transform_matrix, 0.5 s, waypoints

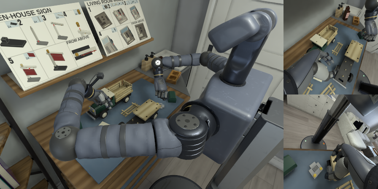R 417 -197 116, 1 0 -100, -84 54 -1, 22, tips 16 21 107, 17 72 107, 6 43 73, -10 41 65, -21 39 58. L 517 146 203, -56 -27 -78, -73 60 32, 23, tips 15 -28 124, 24 -66 125, 6 -66 125, -10 -40 66, -21 -39 59. Base. Camera -21 541 820, 49 -60 -63, -75 -66 5
right matrix: -0.540 -0.842 0.009 0.417 -0.842 0.540 -0.004 -0.197 -0.002 -0.009 -1.000 0.116; gripper: 0.022; thumb: 0.016 0.021 0.107; index: 0.017 0.072 0.107; middle: 0.006 0.043 0.073; ring: -0.010 0.041 0.065; little: -0.021 0.039 0.058
left matrix: -0.386 -0.731 -0.563 0.517 -0.749 0.604 -0.271 0.146 0.538 0.318 -0.781 0.203; gripper: 0.023; thumb: 0.015 -0.028 0.124; index: 0.024 -0.066 0.125; middle: 0.006 -0.066 0.125; ring: -0.010 -0.040 0.066; little: -0.021 -0.039 0.059
base: 0.000 0.000 0.000

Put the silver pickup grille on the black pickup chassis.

right matrix: -0.808 -0.589 -0.002 0.412 -0.589 0.808 -0.007 -0.231 0.006 -0.005 -1.000 0.039; gripper: 0.026; thumb: 0.016 0.019 0.106; index: 0.016 0.075 0.107; middle: 0.006 0.044 0.075; ring: -0.010 0.040 0.066; little: -0.021 0.039 0.060
left matrix: -0.054 -0.861 -0.505 0.515 -0.838 0.314 -0.446 0.123 0.543 0.400 -0.739 0.234; gripper: 0.027; thumb: 0.015 -0.026 0.124; index: 0.024 -0.068 0.125; middle: 0.006 -0.068 0.125; ring: -0.010 -0.041 0.066; little: -0.021 -0.039 0.060
